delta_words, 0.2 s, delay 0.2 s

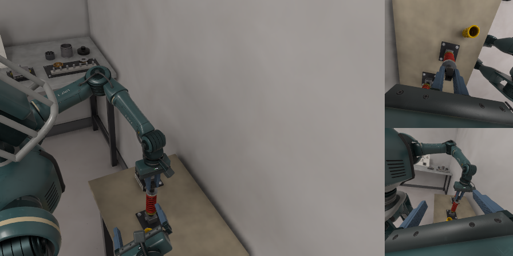R -67 747 533, -30 19 93, 83 -43 36, 110. L -52 935 822, 0 100 0, -87 0 -49, 21. Base. Camera 1143, 6 63 78, 100 -10 0

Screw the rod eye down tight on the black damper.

L up 3 tipaway 0 open 45 B500500500
